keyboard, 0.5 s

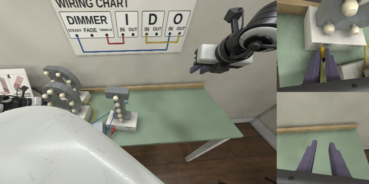R 258 234 368, 12 75 66, 99 0 -17, 31. L -514 538 414, 45 72 52, 86 -50 -5, 11. Base. Head 35 45. Camera 572, 0 71 71, 100 0 0

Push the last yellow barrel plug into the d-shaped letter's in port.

L> z20
